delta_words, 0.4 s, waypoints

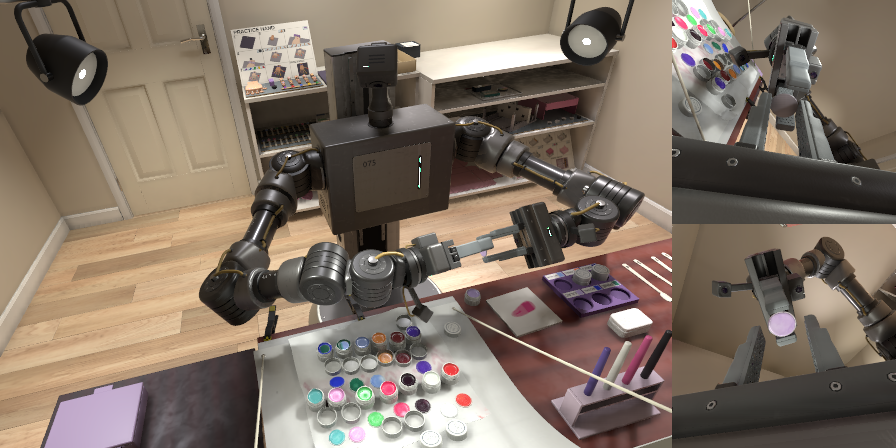R 215 466 575, 94 3 35, -26 70 66, 42. L 235 471 575, -97 5 -23, -19 -71 68, 26. Base. Camera 623, -5 57 82, 100 8 0

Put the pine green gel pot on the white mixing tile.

R left 5 near 1 L right 0 close 2 B500500500
